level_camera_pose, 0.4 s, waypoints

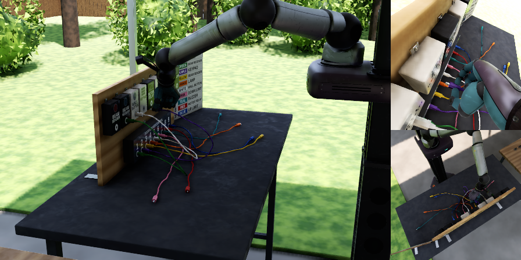R -135 473 1667, -32 95 -3, 31 13 94, 0, tips 18 35 106, 20 56 108, 7 45 62, -10 43 55, -22 42 51. Base. Camera 645, 0 31 95, 100 0 0
R466618667468595497531513594000t500500500i500500500m500500500r500500500l500500500 B500500500

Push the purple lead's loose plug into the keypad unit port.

R466618667468595497531513594001t501507497i501493496m500500501r500500501 B499500500
